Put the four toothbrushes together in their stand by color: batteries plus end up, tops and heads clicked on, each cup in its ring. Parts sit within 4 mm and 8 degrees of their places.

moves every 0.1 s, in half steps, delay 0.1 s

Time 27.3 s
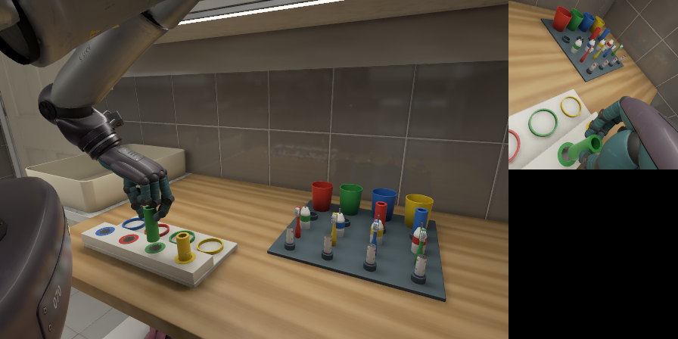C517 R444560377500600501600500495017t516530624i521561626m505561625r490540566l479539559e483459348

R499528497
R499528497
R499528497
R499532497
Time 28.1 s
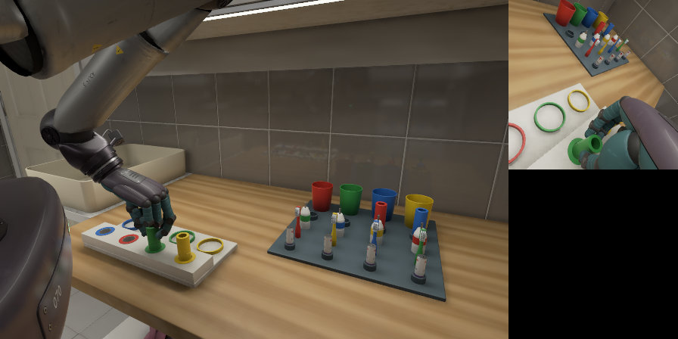C517 R444569377502600503600499495017t516530624i521561626m505561625r490540566l479539559e481465353

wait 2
Rt499500500i500499500m499500500
R499496497t500499500i500499500m500499500
R499482497t500498500i500502500m500502500e505496493
R501464498t500497500i499504500m500504500
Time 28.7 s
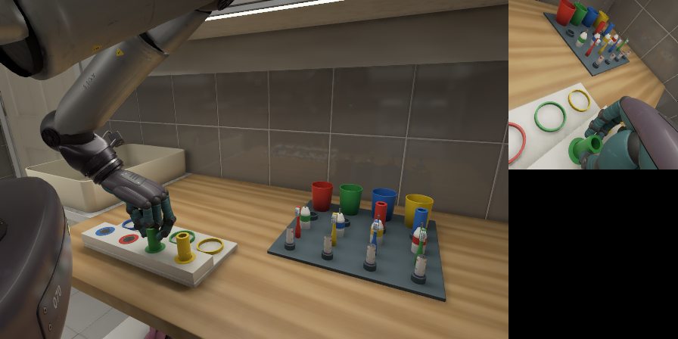C517 R444569377502600503600499495019t516528625i521561626m504562625r490540566l479539559e481464352

R505436498t500492500i500512500m500511500
R513416499t500493500i501510500m501509500
R531410503t499496500i502507500
R551418507i502502500
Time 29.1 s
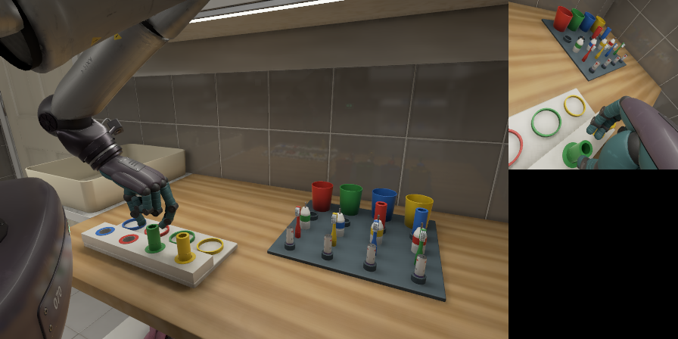C517 R445559377501600503600499495036t516521625i521572626m505571625r490540566l479539559e484457346

R572440510i502500500m501501500e540458433
R588464514
R608484519
R624494521500500500500
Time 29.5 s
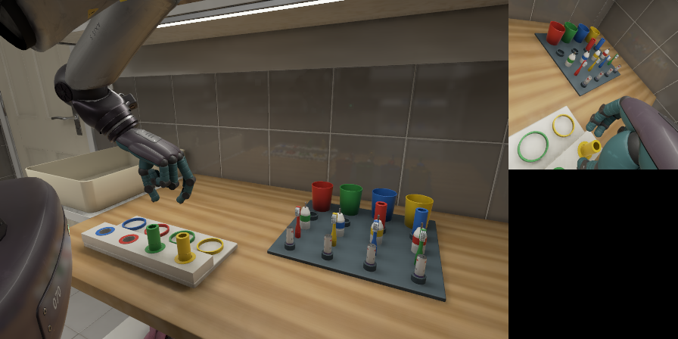C517 R459550380501600503600499495037t515521625i524573626m506573625r490540566l479539559e491451335

R636498523
R643498523498500499500e549500432
R645498524e547506438
R646498525
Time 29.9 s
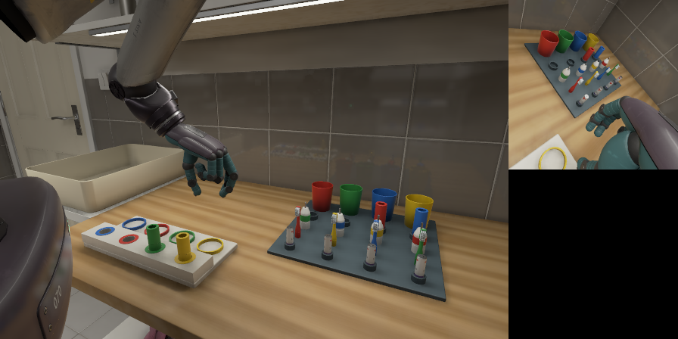C517 R481550384501600502600499495037t515521625i524573626m506573625r490540566l479539559e499450324

R646498525500500500500
R645498524
R646498525500500500500
R645496524e531524468
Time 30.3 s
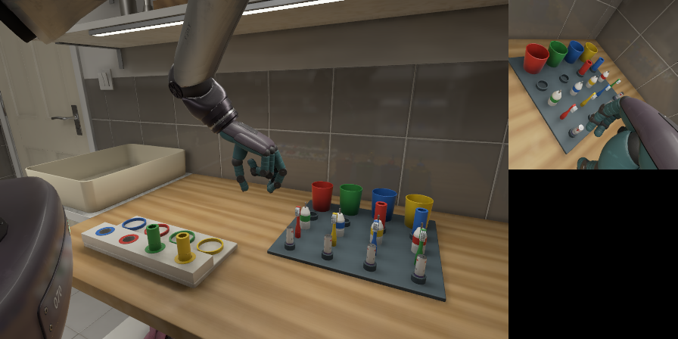C517 R502550388501600501600500495037t515521625i524573626m506573625r490540566l479539559e504452317

R646498525
R647498523500500500500
R646498525
R645498524
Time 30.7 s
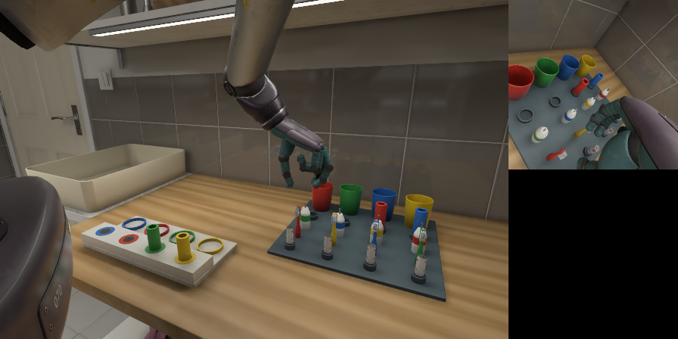C517 R525550393500600501600500495037t515521625i524573626m506573625r490540566l479539559e509457314

R643498523
R641498522
R631500520500500500500
R616506518
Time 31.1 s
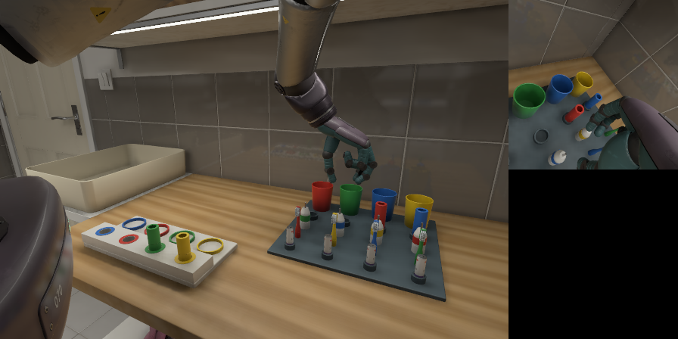C517 R548550397500600500600500495037t515521625i524573626m506573625r490540566l479539559e512464315

R596522516
R575542513
R547556507
R527558503e508550517
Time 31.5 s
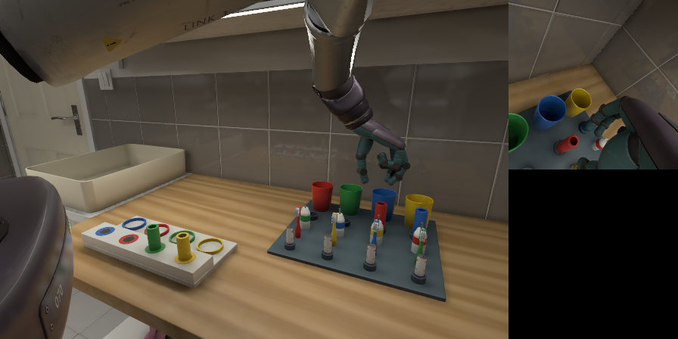C517 R564554400499600500600501495037t515521625i524573626m506573625r490540566l479539559e513472319

R511542500e506536511
Re504522506
hold
hold
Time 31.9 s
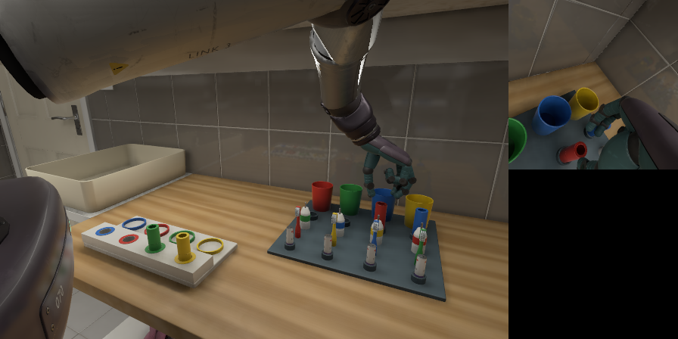C517 R566561401499600500600501495037t515521625i524573626m506573625r490540566l479539559e514476320

hold
R497510497498498499500
R496520498
R496534498
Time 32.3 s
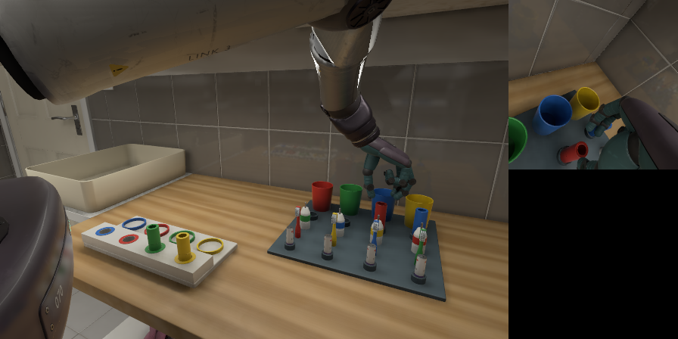C517 R566563401500600500600500496037t515521625i524573626m506573625r490540566l479539559e514477320

R499540497
R499540497
R499534497
R499522497
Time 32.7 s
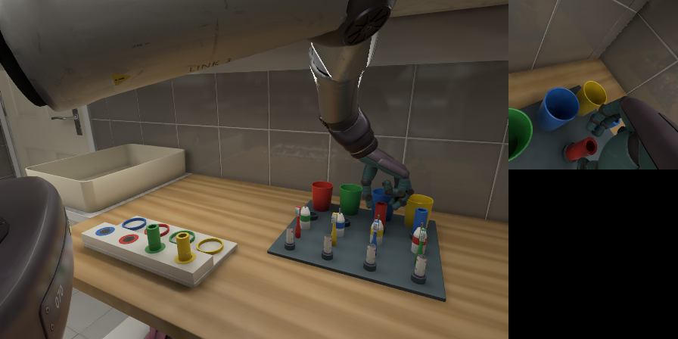C517 R566569401500600499600500496037t515521625i524573626m506573625r490540566l479539559e514481321

hold
hold
hold
hold
Rt501509500i497488500m498488500
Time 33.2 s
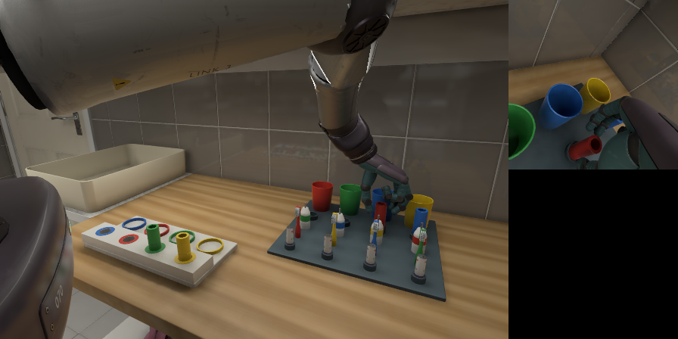C517 R566570401500600499600500496037t515521625i524573626m506573625r490540566l479539559e514481322

hold
hold
hold
Rt500504500i500497499
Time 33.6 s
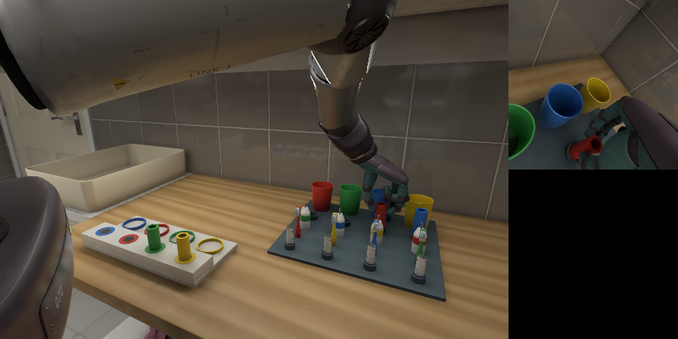C517 R566570401500600499600500496019t516528625i521562626m504561625r490540566l479539559e514481322

Rt500506499i501496498
Rt500507498i501495497m500499500
Rt500508498m500498500
Rt500508497
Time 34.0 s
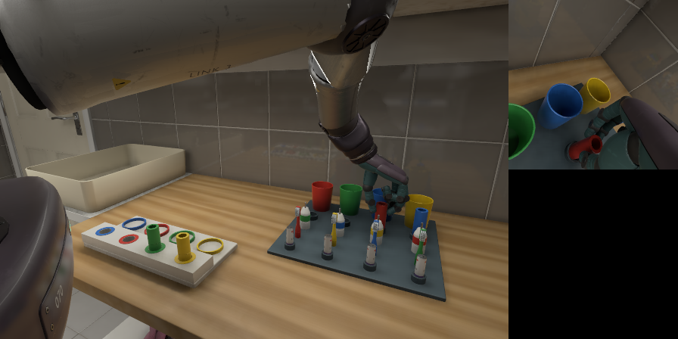C517 R566570401500600499600500496016t516530625i522561625m504562626r490540566l479539559e514481322

Rt500508497i498495499m500496499
hold
hold
R499484497
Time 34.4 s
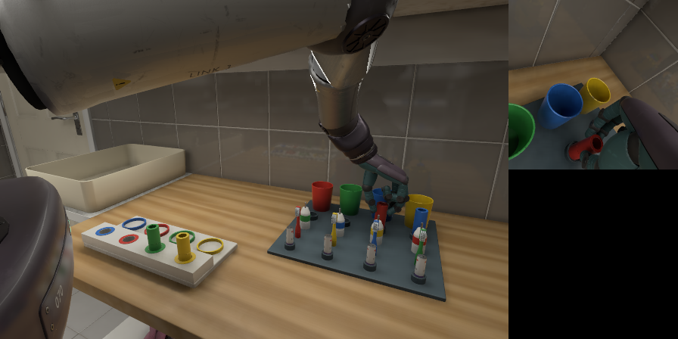C517 R566570401500600499600500496016t515530624i521561625m504561626r490540566l479539559e514481322

R499468497
R495446496
R491430496
R474416495
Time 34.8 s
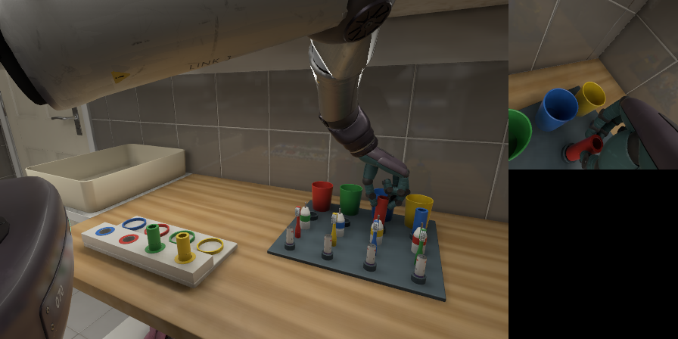C517 R566564401500600499600500496016t515530624i520561625m504561626r490540566l479539559e514477320

R457408494
R436420492
R422440490
R405466487
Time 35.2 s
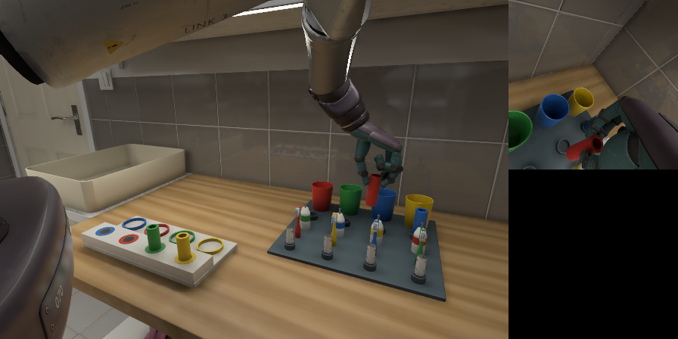C517 R557551400500600500600500496016t515530624i520561625m504561626r490540566l479539559e512467317

R391482485e488462488
R376492485
R366496483500500500500
R361498483
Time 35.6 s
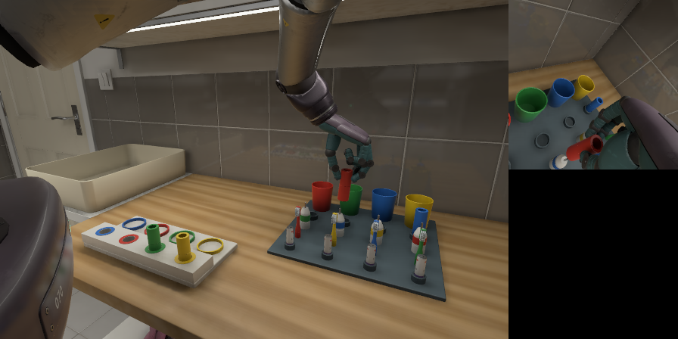C517 R538549398500600500600500496016t515530624i520561625m504561626r490540566l479539559e510460315

R359498482
R359500482
R359498482
R359500482e475482528
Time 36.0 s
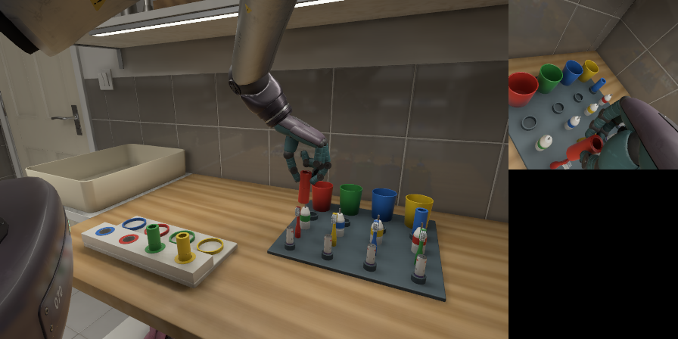C517 R516549396501600500600499496016t515530624i520561625m504561626r490540566l479539559e505455318

R359498482e474486534
R359500482e472492540
R359498482e467492545
R359498482e465496550
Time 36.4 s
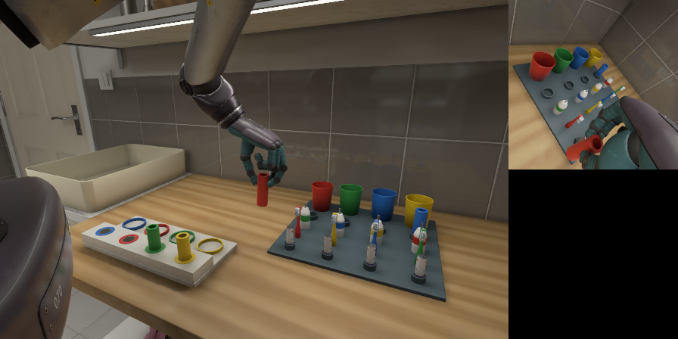C517 R493549393501600500600499496016t515530624i520561625m504561626r490540566l479539559e501453324

R359498482
R359498482
R359498482
R358498481
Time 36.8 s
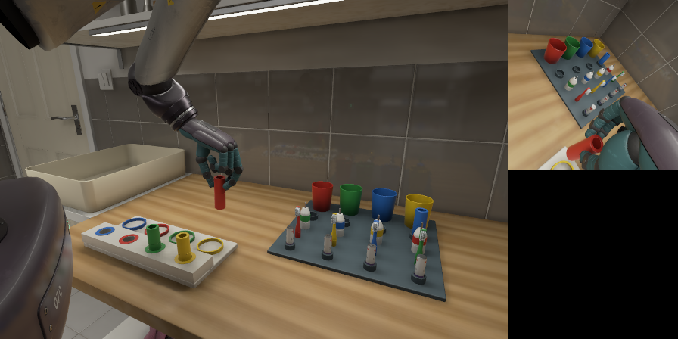C517 R468549391501600500600499496016t515530624i520561625m504561626r490540566l479539559e494452333

R359500482
R359504482e437520573
R359508482502502501500e435526574
R366512483
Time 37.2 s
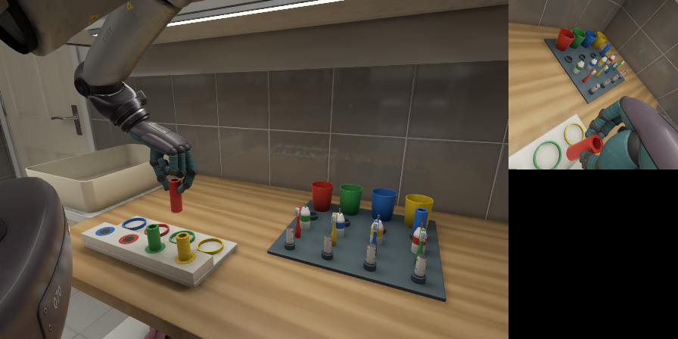C517 R448550388501600500600499496016t515530624i520561625m504561626r490540566l479539559e484454345

R375518482
R395524485
R418530488
R449536491
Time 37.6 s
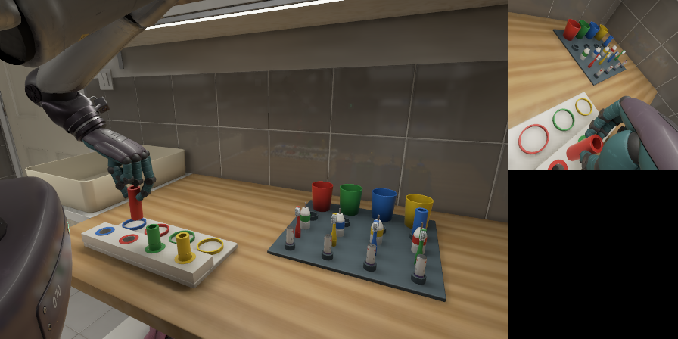C517 R430553386501600501600499495016t515530624i520561625m504561626r490540566l479539559e473459355

R475536493
R491528496
hold
hold
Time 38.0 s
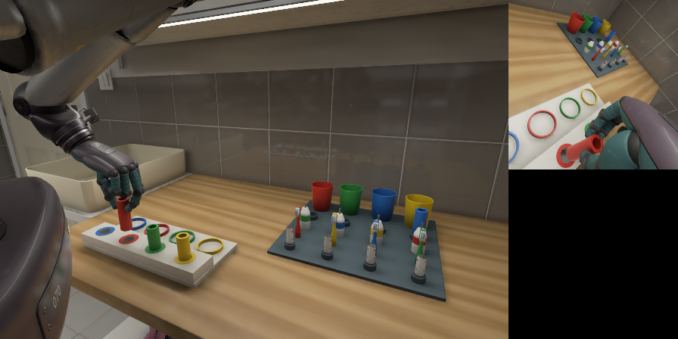C517 R427558386500600500600500495016t515530624i520561625m504561626r490540566l479539559e470463358

hold
hold
R498502499499500497500
R496508500496500494500
R495516502492500492500
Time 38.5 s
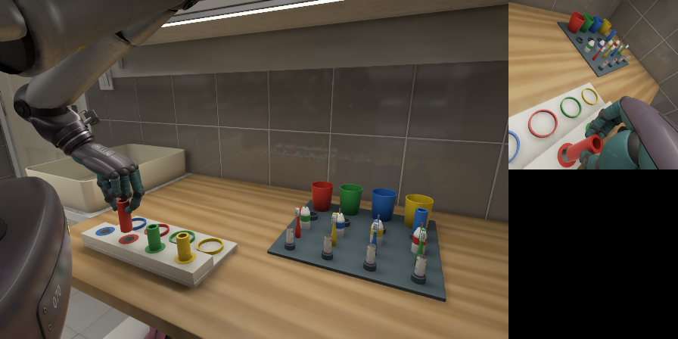C517 R427559386501600500600499495016t515530624i520561625m504561626r490540566l479539559e469463359

R495522502493500490500
R498526499
R498524499
R499524497
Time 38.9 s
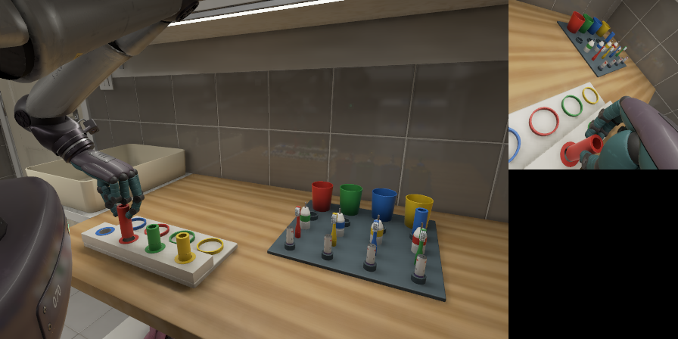C517 R426563387506600497600494495016t515530624i520561625m504561626r490540566l479539559e466466361

R499526497
R499530497
R499530497
R499522497
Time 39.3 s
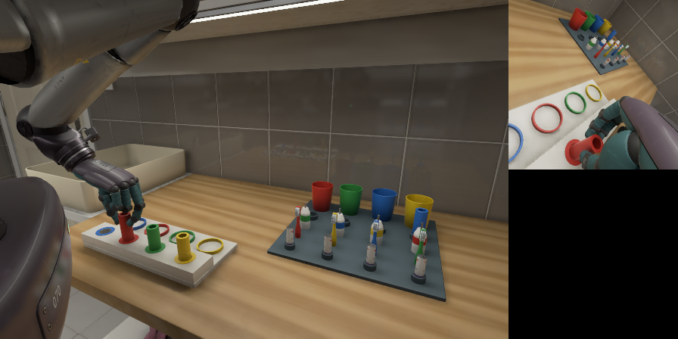C517 R426568386506600497600494495016t515530624i520561625m504561626r490540566l479539559e465469363

hold
hold
hold
hold
Rt499500500i501500500m500500499
